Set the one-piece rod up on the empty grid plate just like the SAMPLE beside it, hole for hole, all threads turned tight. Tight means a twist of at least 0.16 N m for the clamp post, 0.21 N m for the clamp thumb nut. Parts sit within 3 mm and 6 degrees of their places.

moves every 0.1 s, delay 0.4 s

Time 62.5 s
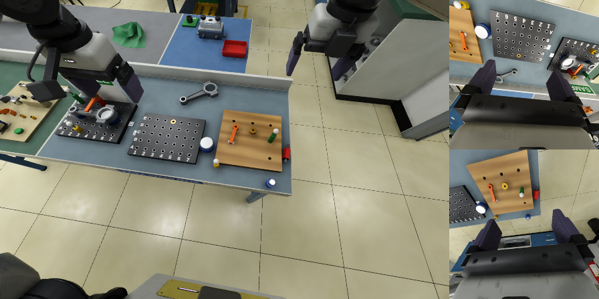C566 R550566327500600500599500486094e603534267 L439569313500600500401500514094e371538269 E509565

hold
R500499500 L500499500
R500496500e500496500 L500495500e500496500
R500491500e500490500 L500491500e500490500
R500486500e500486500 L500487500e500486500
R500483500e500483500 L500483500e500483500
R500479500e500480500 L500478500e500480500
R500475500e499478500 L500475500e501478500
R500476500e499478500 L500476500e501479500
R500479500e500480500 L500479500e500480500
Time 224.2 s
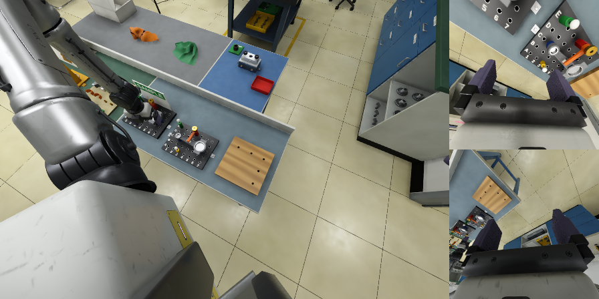C569 R606560261500600500554500416094e595528182 L413654346500600500600500502094e400527344 E557569

hold
hold
hold
hold
hold
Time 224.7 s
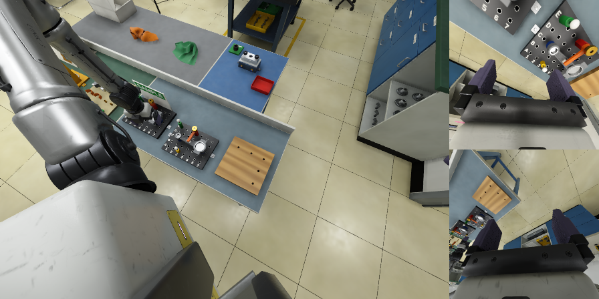C569 R606560261500600500554500416094e595528182 L413654346500600500600500502094e400527344 E557569

done
